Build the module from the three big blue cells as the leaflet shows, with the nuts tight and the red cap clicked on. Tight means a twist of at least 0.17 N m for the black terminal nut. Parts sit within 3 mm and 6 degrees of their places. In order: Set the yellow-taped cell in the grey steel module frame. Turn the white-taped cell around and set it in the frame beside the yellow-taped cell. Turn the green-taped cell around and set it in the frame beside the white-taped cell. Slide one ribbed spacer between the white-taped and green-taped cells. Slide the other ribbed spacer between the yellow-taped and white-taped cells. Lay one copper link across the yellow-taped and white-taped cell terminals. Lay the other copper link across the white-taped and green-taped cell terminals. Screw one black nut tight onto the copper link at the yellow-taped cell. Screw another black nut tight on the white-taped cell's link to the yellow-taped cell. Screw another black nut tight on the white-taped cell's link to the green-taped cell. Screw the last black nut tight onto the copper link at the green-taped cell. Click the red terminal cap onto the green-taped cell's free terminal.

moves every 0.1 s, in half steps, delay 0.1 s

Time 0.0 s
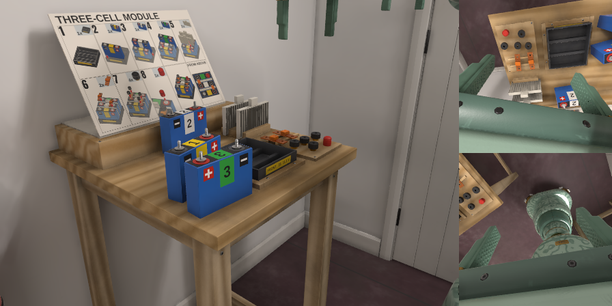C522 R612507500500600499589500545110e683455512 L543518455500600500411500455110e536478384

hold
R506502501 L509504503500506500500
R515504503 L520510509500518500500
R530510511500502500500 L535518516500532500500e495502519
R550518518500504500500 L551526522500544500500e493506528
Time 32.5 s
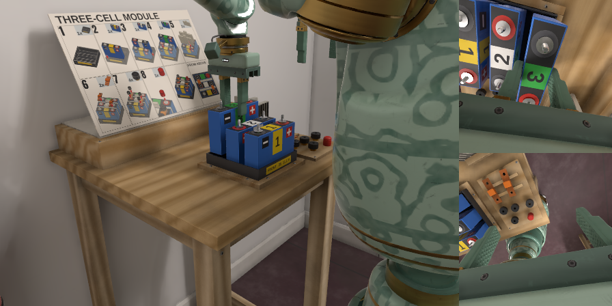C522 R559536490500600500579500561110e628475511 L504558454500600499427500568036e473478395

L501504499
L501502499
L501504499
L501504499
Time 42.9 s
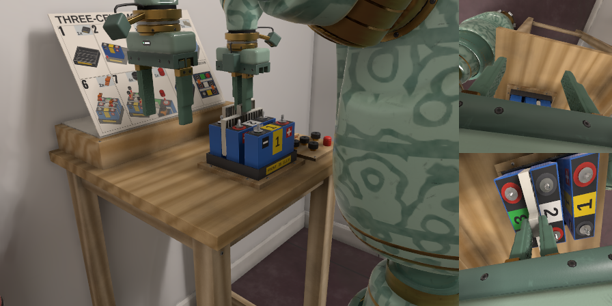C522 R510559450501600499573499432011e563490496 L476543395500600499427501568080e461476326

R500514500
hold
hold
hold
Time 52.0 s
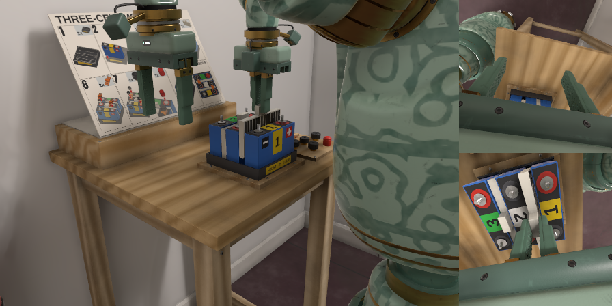C522 R519557442500600499574500433011e564488496 L476543395500600499427501568080e461476326

R500528500
R500514500
hold
hold
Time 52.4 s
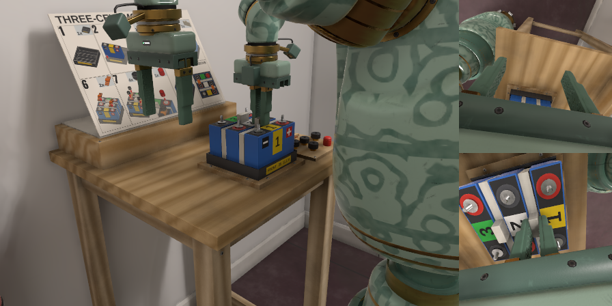C522 R519561441500600499574500433011e563490496 L476543395500600499427500568080e461476326

R503498500500500500510
R503498500500500500509
R500500500
hold
R500496500
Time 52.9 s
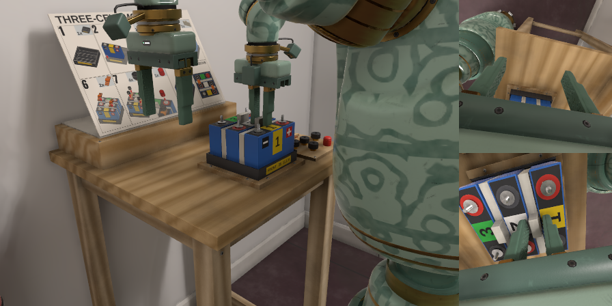C522 R519561442500600499574500433021e563490496 L476543395500600499427500568080e461476326

R501482499
R503464503500498500500
R506452516500480500500
R513450532500458500500
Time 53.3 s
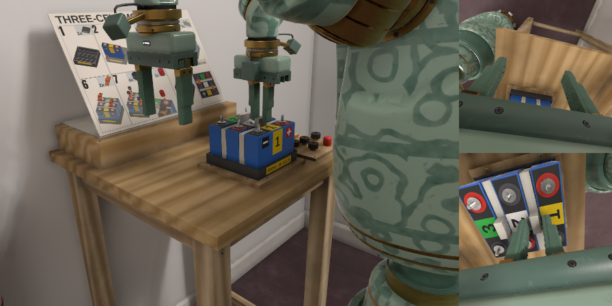C522 R519556442500600499575500434020e565485497 L476543395500600499427501568080e461476326

R519472550500438500500
R524500562500422500510
R525516566501416499500
R524518568501414499500
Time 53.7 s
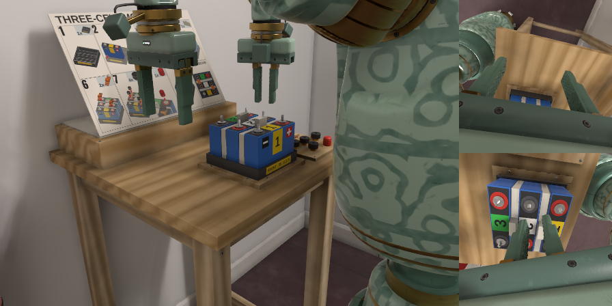C522 R523553453499600499597500477030e575481503 L476543395500600499427500568080e461476326

R524518568500414500500
R524520568500414500500
R525534566501416499500
R521550562501420499500
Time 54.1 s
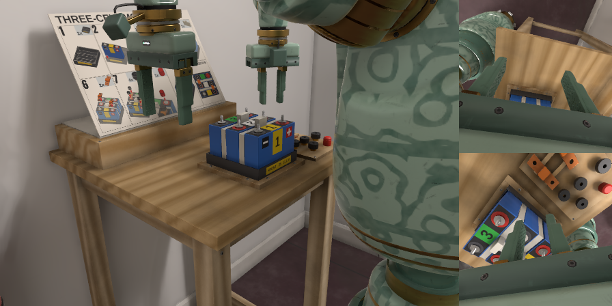C522 R528557468500600499592501539030e586480508 L476543395500600499427500568080e461476325

R516566547501436499500
R511574533501458501500
R506564516501480501500
R503546506
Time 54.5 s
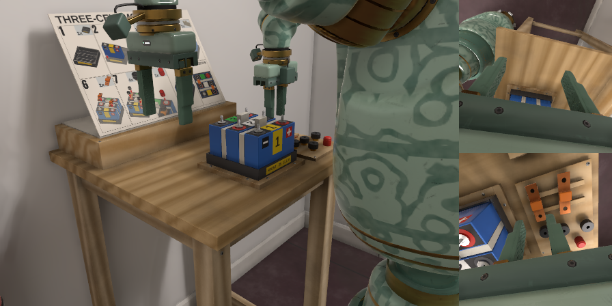C522 R532572477500600499569500572030e588487510 L476543395500600499427501568080e461476326

R501522499500498500500
hold
R500500500
hold
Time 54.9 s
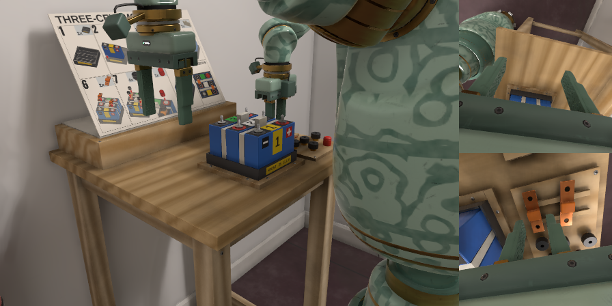C522 R532576477500600499568501573030e588489510 L476543395500600499427500568080e461476326

R500502500
R499514499
R497528500503500500500
R496534501
R497530500
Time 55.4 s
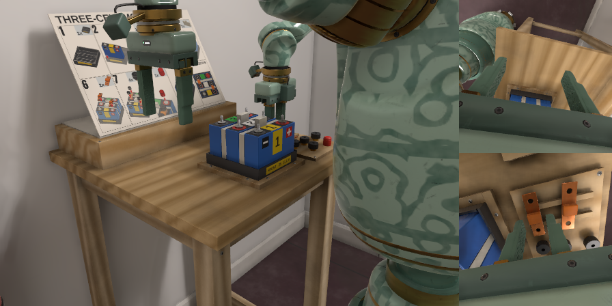C522 R531580477500600500568500573030e586492510 L476543395500600499427500568080e461476326

R500518500
hold
R501500499
R501500499500500500470
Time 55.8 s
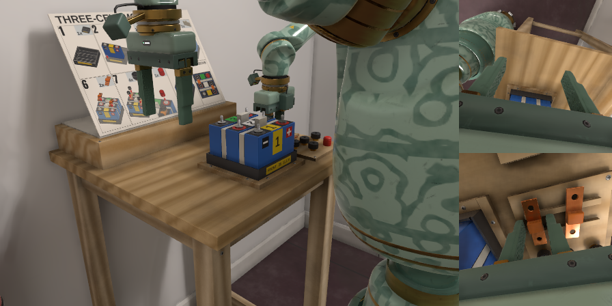C522 R531584477500600501568500573030e585493510 L476543395500600499427500568080e461476326

hold
hold
hold
R500496500
R500480500
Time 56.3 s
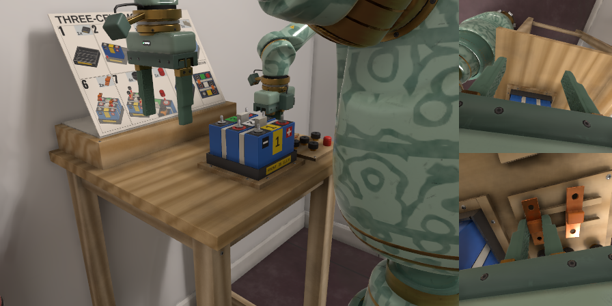C522 R531584477500600501568500573019e585493510 L476543395500600499427500568080e461476326

R501458499
R502428493
R498410483
R493406463
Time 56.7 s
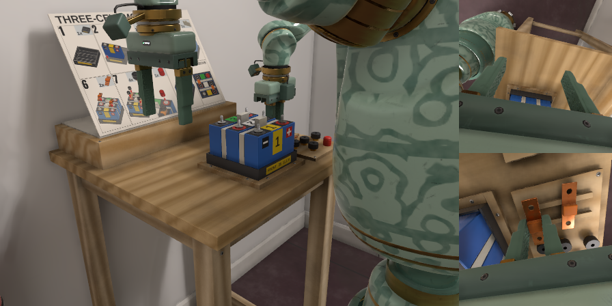C522 R531573476500600501568500573019e587485510 L476543395500600499427501568080e461476326

R490414442
R488428422
R486444410
R486464410
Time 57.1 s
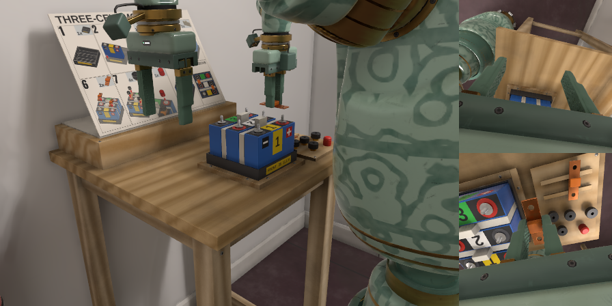C522 R528556463500600501568500573019e580476505 L476543395500600499427501568080e461476326

R487480417
R491506449
R497526481
R500524500
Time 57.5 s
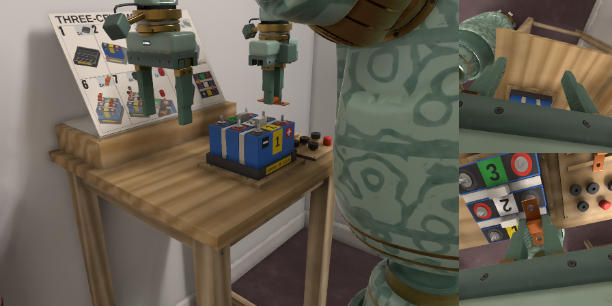C522 R526554449500600501568499573019e572477500 L476543395500600499427500568080e461476326

hold
hold
R501498499
hold
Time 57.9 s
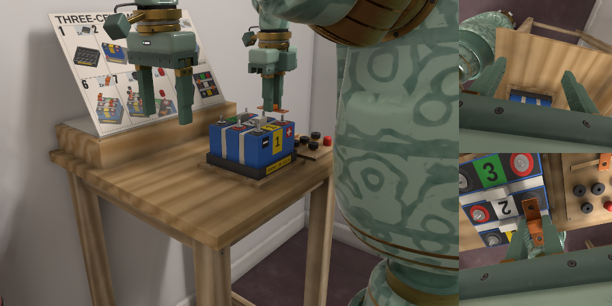C522 R526556449500600500568500573019e572477500 L476543395500600499427500568080e461476326

hold
R501500499499498499500
R501504499
R501508499
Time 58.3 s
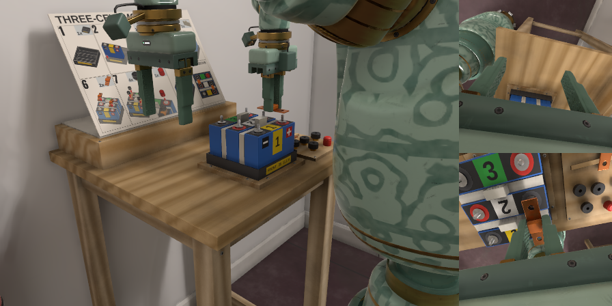C522 R526556449501600500567500574019e572478500 L476543395500600499427500568080e461476326

R501508499
R500508500
R500508500
R500508500
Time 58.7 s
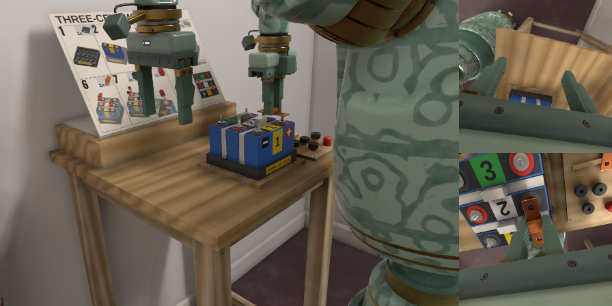C522 R526558449501600500567500574019e571479500 L476543395500600499427500568080e461476326

R501508499
R501508499
R501510499
R500508500
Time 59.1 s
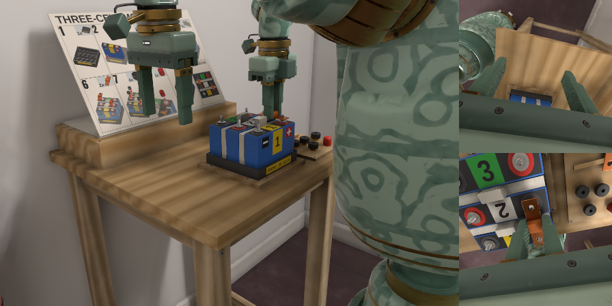C522 R526560449501600500567500574019e571480500 L476543395500600499427500568080e461476326

R501504501
hold
hold
hold
R500500500500500500510
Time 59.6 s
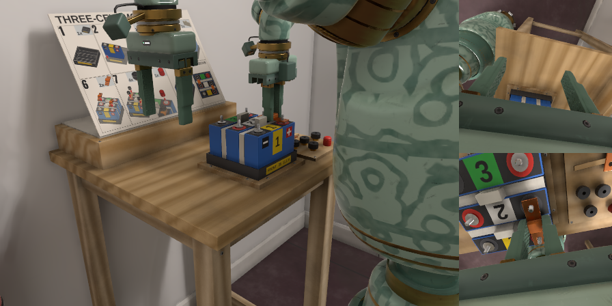C522 R526561449500600500567500574019e571481500 L476543395500600499427500568080e461476326

R500500500500500500506
hold
hold
R501490499
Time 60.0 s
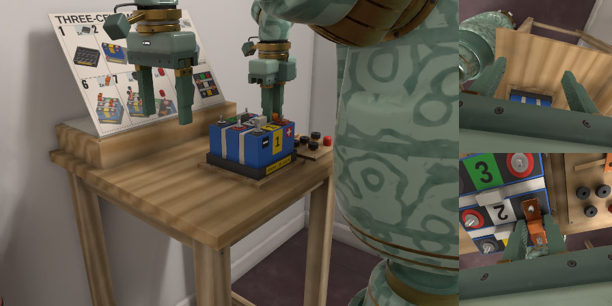C522 R526561449501600500567500574025e571481500 L476543395500600499427501568080e461476326

R501474499
R505462512
R513460532500502500500
R522476556500506500500
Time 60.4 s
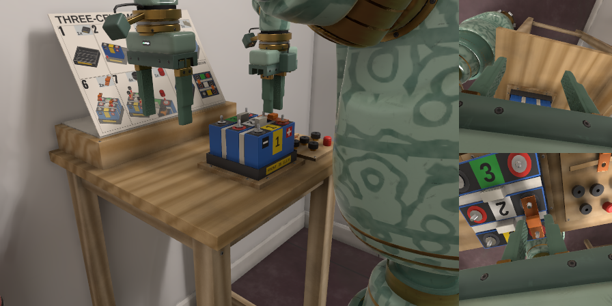C522 R527554453500600500568500574025e575476502 L476543395500600500427500568080e461476326

R528508572500506500500
R530528583500506500500
R532536585500508500500
R532536585501508501500
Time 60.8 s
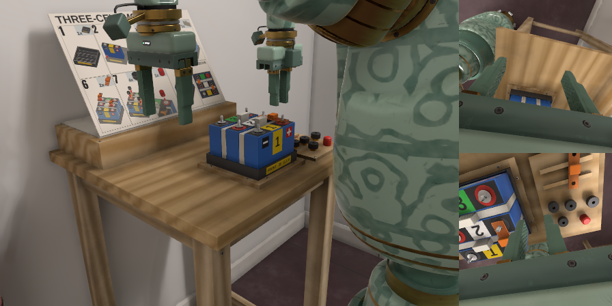C522 R533559469500600499571501570025e588479509 L476543395500600499427501568080e461476325

R532536585503508500500
R527544573501506499505
R520556558500506500500
R511558536
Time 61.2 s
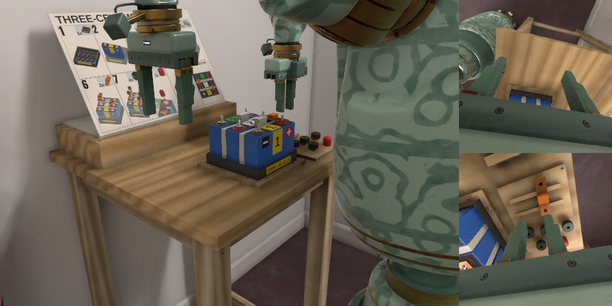C522 R539569485500600500575500566030e599484513 L476543395500600500427500568080e461476325

R505548514
R501530504
R501512499
hold
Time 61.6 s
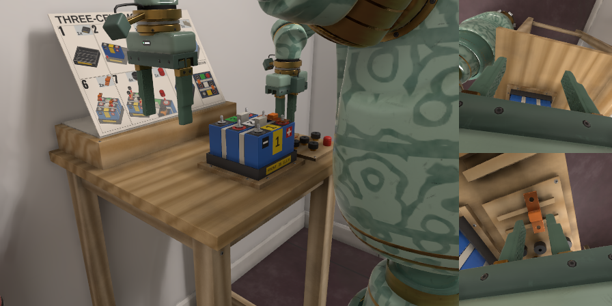C522 R540576487500600500575500566030e599488514 L476543395500600499427500568080e461476326

hold
hold
R500514500
R499530501
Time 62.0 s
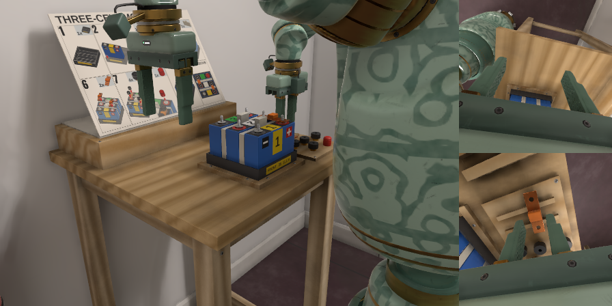C522 R540577487500600500575500566030e598489514 L476543395500600499427500568080e461476326

R499534501
R499530499
R500518497
hold
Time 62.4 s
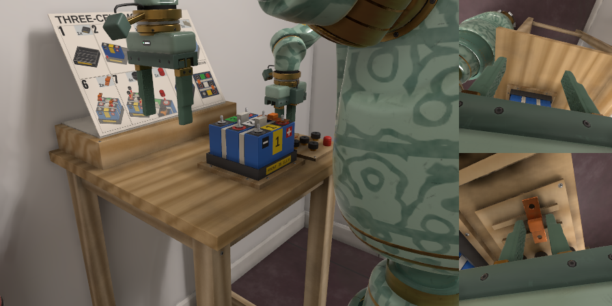C522 R540584487500600500575500566030e597493513 L476543395500600499427501568080e461476326

hold
R501498501500500500470
hold
hold
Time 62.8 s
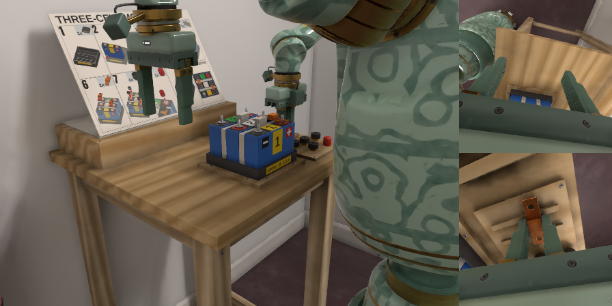C522 R540584487500600500575500566019e597493513 L476543395500600499427501568080e461476326

hold
R501496499
R500478497
R495458494
R475440479500498500500
R454430461500496500500
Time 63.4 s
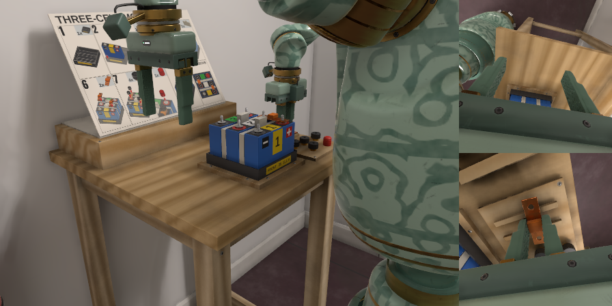C522 R539578486500600500575500566019e596489513 L476543395500600499427501568080e461476326

R440428449501496499500
R434430446500496500500
R432430443500494500500
R433432442500494500500
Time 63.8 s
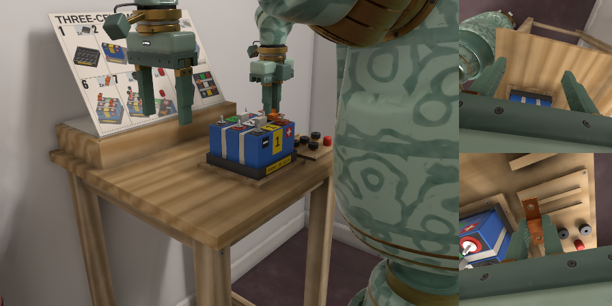C522 R525562476500600500573500569019e583481507 L476543395500600499427501568080e461476326

R435440435500494500500
R438448427
R444466415499496501500
R450482407500494503500
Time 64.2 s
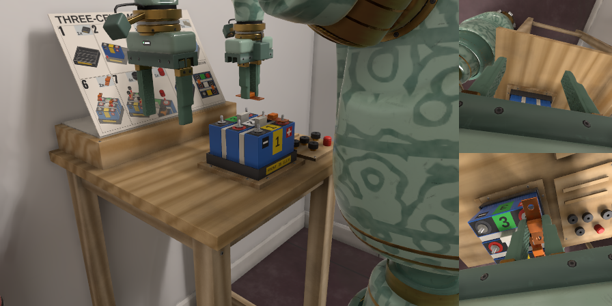C522 R511550461501600500570499571019e568476497 L476543395500600499427501568080e461476326

R457500406501494501500
R467514416500496500500
R480528448
R492536483
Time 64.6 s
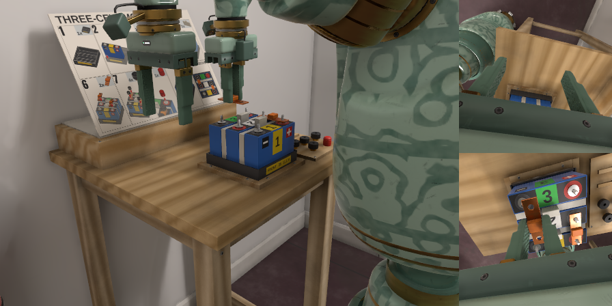C522 R503551443501600501568499574019e556478486 L476543395500600499427501568080e461476326

R500526500
hold
hold
hold
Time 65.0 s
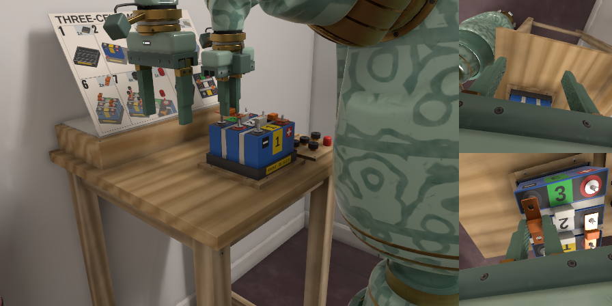C522 R503556442500600500568500573019e556480486 L476543395500600499427501568080e461476326

hold
R501502501499500501500
R501506501
R501508501
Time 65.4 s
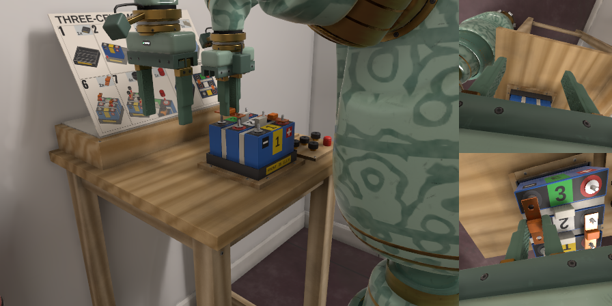C522 R502556442500600500568500574019e556480486 L476543395500600499427500568080e461476326

R503508500
R501508499
R501508499
R500508500
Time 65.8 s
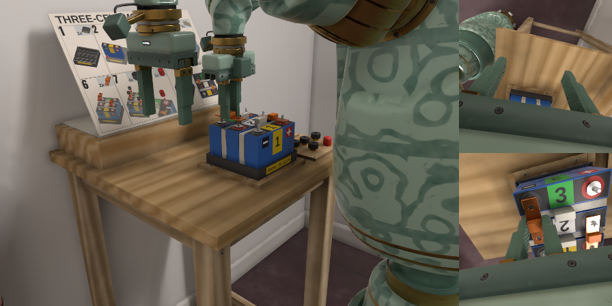C522 R503558442500600500568500574019e556482487 L476543395500600499427501568080e461476326

R500508500
R500508500
R500508500
R501508501
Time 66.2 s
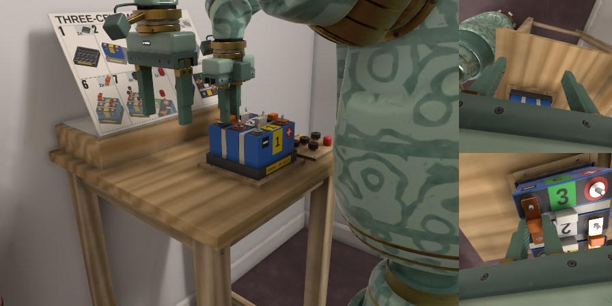C522 R503560442500600500568500574019e555483487 L476543395500600499427501568080e461476326

R503506500
hold
R501500499
hold
hold
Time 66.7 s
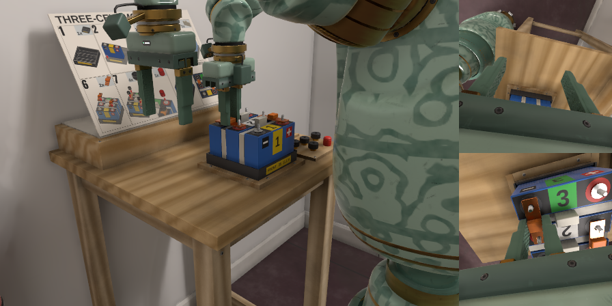C522 R503561443500600500568500573019e555483487 L476543395500600499427500568080e461476326

R500500500500500500510
R500500500500500500506
hold
hold
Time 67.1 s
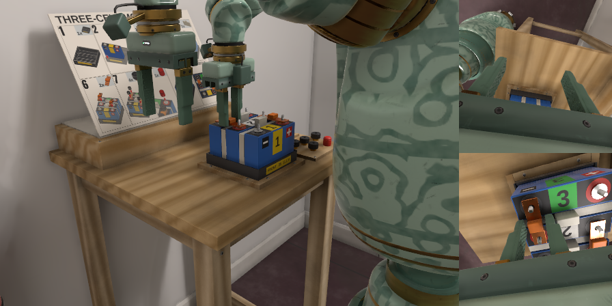C522 R503561443500600500568500574025e555483487 L476543395500600499427501568080e461476326

R501490499
R501474499
R511458506500506500500
R530448518500520500500
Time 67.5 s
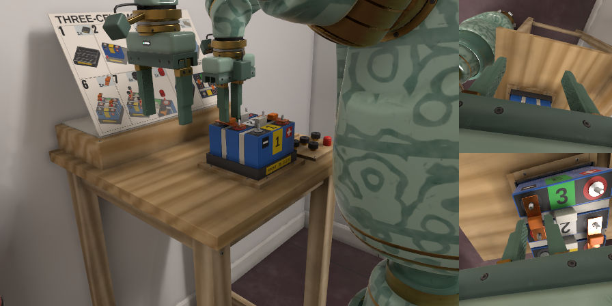C522 R503556443500600500569500572025e557480487 L476543395500600499427501568080e461476326

R554458532500536500500
R570484544500550500500
R581504550500558500510
R584510553499560499500
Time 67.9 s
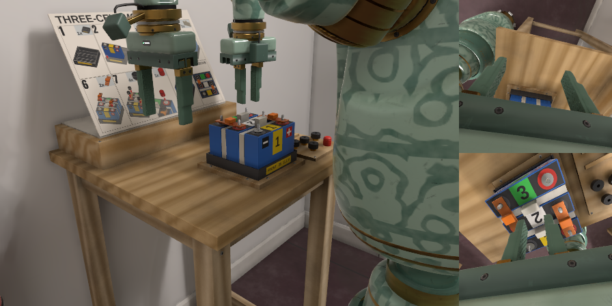C522 R517552452499600500589501545025e569477498 L476543395500600500427501568080e461476325

R584512553499562499500
R583516552501560499500
R579530547501556499500
R569550543499550499500
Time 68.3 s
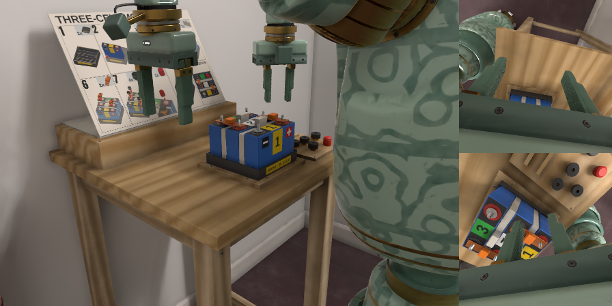C522 R534556462499600500600501503035e586480508 L476543395500600500427500568080e461476325

R550566530499534499500
R528578518501520499500
R511574506
R503556500
